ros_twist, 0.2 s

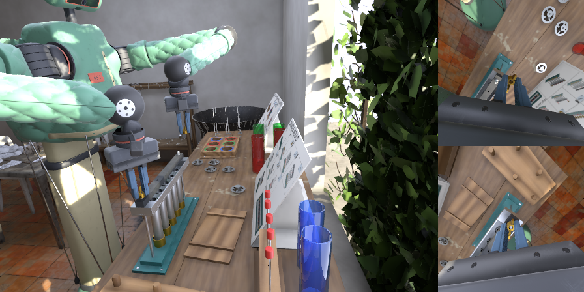R 587 -483 218, 0 0 -100, -56 -83 0, 15. L 561 -134 273, 0 0 -100, 87 49 0, 15. Camera 946 -962 510, -28 90 -32, 96 27 -7

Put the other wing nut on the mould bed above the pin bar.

right_twist: {linear: {x: 0.000, y: 0.000, z: 0.000}, angular: {x: 0.00, y: 0.00, z: 0.00}}
right_gripper: {position: 0.008}
left_twist: {linear: {x: -0.020, y: -0.180, z: 0.011}, angular: {x: 0.00, y: 0.00, z: 0.00}}
left_gripper: {position: 0.007}
